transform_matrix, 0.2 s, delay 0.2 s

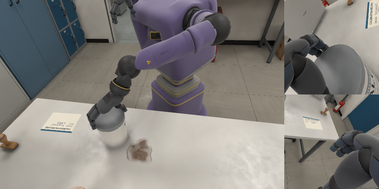R 407 73 313, 0 0 -100, 100 0 0, 83, tips 17 -11 104, 26 92 107, 7 92 107. L 680 413 115, 2 2 -100, -100 0 -2, 83, tips 17 20 98, 26 -102 100, 7 -102 100. Camera 756 837 568, -34 -67 -66, -85 52 -9
right matrix: 0.000 1.000 -0.003 0.407 1.000 0.000 -0.002 0.073 -0.002 -0.003 -1.000 0.313; gripper: 0.083; thumb: 0.017 -0.011 0.104; index: 0.026 0.092 0.107; middle: 0.007 0.092 0.107
left matrix: 0.003 -1.000 0.022 0.680 -1.000 -0.002 0.024 0.413 -0.024 -0.022 -0.999 0.115; gripper: 0.083; thumb: 0.017 0.020 0.098; index: 0.026 -0.102 0.100; middle: 0.007 -0.102 0.100

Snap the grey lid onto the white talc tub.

right matrix: 0.000 1.000 -0.002 0.407 1.000 0.000 -0.001 0.073 -0.001 -0.002 -1.000 0.313
left matrix: 0.003 -1.000 0.022 0.680 -1.000 -0.002 0.024 0.413 -0.024 -0.022 -0.999 0.101; thumb: 0.016 0.011 0.102; index: 0.026 -0.089 0.104; middle: 0.007 -0.095 0.103
